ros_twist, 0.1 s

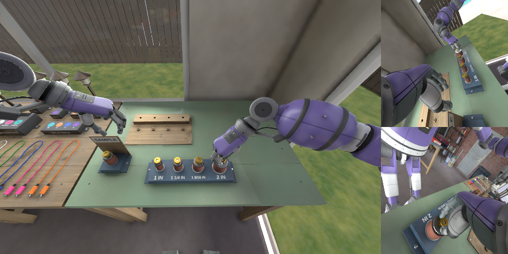R 376 -121 95, 0 0 -100, -41 91 0, 16, tips 9 31 123, 23 60 124, 7 64 125, -10 41 59. L 415 253 218, 0 1 -100, -34 94 1, 31, tips 15 -24 125, 24 -70 125, 6 -70 125, -10 -41 66. Base. Head 0 48. Camera 150 -1 528, 67 0 -74, 0 -100 0

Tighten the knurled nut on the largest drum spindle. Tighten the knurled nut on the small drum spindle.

right_twist: {linear: {x: 0.000, y: 0.000, z: 0.000}, angular: {x: 0.04, y: 0.00, z: -0.67}}
right_gripper: {position: 0.001}
right_thumb: {thumb_x: 0.011, thumb_y: 0.003, thumb_z: 0.000}
right_index: {index_x: 0.000, index_y: 0.000, index_z: 0.000}
right_middle: {middle_x: 0.000, middle_y: 0.000, middle_z: 0.000}
right_ring: {ring_x: 0.000, ring_y: 0.006, ring_z: -0.011}
left_twist: {linear: {x: 0.000, y: 0.000, z: 0.000}, angular: {x: 0.00, y: 0.00, z: 0.00}}
left_gripper: {position: 0.031}
left_thumb: {thumb_x: 0.000, thumb_y: 0.000, thumb_z: 0.000}
left_index: {index_x: 0.000, index_y: 0.000, index_z: 0.000}
left_middle: {middle_x: 0.000, middle_y: 0.000, middle_z: 0.000}
left_ring: {ring_x: 0.000, ring_y: 0.000, ring_z: 0.000}
cmd_vel: {linear: {x: 0.000, y: 0.000}, angular: {z: 0.00}}
head: {pan: 0.00, tilt: 0.00}
